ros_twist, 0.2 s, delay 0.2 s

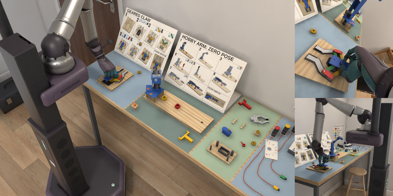R 390 73 40, 0 0 -100, -3 -100 0, 2, tips 18 33 106, 20 56 108, 6 45 63, -10 43 56, -22 42 51. Base. Camera -442 -1038 1248, 50 49 -72, 68 -74 -3

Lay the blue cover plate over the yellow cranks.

twist: {linear: {x: 0.004, y: -0.003, z: -0.010}, angular: {x: 0.00, y: 0.00, z: 0.00}}
gripper: {position: 0.000}
thumb: {thumb_x: 0.000, thumb_y: 0.000, thumb_z: 0.000}
index: {index_x: 0.000, index_y: 0.000, index_z: 0.000}
middle: {middle_x: 0.000, middle_y: 0.000, middle_z: 0.000}
ring: {ring_x: 0.000, ring_y: 0.000, ring_z: 0.000}
little: {little_x: 0.000, little_y: 0.000, little_z: 0.000}
cmd_vel: {linear: {x: 0.000, y: 0.000}, angular: {z: 0.00}}
